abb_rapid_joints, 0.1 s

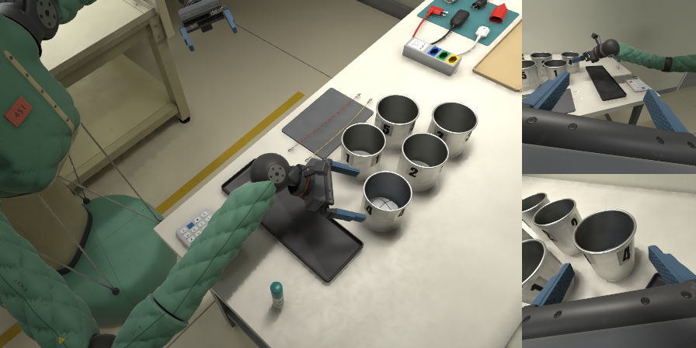R joints 57 37 -58 104 -164 65 56, 949 -138 101, 89 8 -44, 9 -100 0, 110. L joints 5 72 -3 138 118 -23 135, 574 236 240, 46 -89 -7, -89 -45 -12, 110. Torso joints 553. Camera 864 -663 929, -13 56 -82, 99 11 -9
T_ROB_R: MoveAbsJ [57.2,36.9,-57.8,104.1,-163.9,64.8,55.7], vmax, fine, tool0;
T_ROB_R: g_MoveTo 110.0;
T_ROB_L: MoveAbsJ [5.2,72.2,-3.3,138.4,118.3,-23.3,135.3], vmax, fine, tool0;
T_ROB_L: g_MoveTo 110.0;
Set_torso [553.5];

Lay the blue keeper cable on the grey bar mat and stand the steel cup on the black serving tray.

T_ROB_R: MoveAbsJ [57.5,35.3,-57.8,100.3,-163.6,62.9,55.0], vmax, fine, tool0;
